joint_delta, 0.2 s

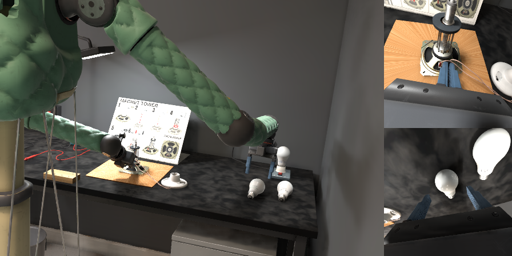R joints 17 48 -13 70 51 -98 7, 655 -715 91, -24 6 -97, -22 -97 0, 88. L joints 40 17 -95 95 -15 -70 91, 627 -156 47, 77 -17 -61, -21 -98 0, 4. Torso joints 931. Base. Camera -1024 -777 659, 95 21 -23, 23 -97 8

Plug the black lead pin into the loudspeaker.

L500499499496499502502497 B500500500
